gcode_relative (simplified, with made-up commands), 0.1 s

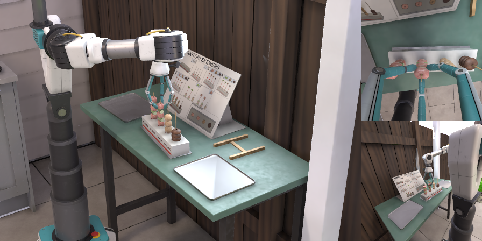R 410 -120 148, 0 0 -100, -48 -88 0, 26, tips 0 -20 199, 17 10 199, -17 10 200. Base. Camera -357 -2137 1156, 35 82 -45, 92 -40 -1

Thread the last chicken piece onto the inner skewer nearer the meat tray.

G91 G1 X0.0 Y0.0 Z0.0 A0.0 B0.0 C0.0 S11.7
M100 (thumb) 0.0 -3.7 1.4
M100 (index) 3.0 2.0 2.0
M100 (middle) -4.0 3.0 2.0
